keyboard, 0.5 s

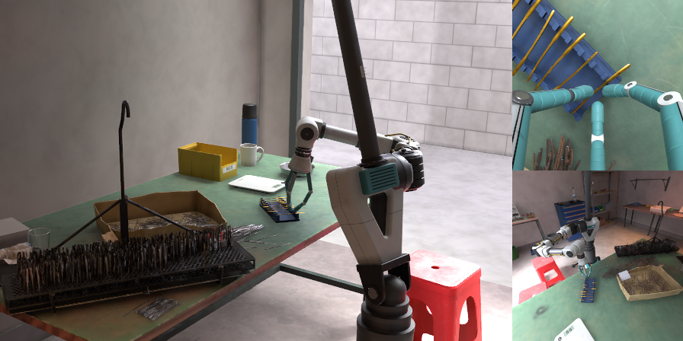R 141 791 2355, -15 99 6, 51 13 -85, 12, tips 0 -12 200, 11 7 200, -11 6 199. Base. Camera 843, 0 27 96, 100 -1 0

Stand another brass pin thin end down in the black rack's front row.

> d20 r1 w5 i11 q37 j20 x1
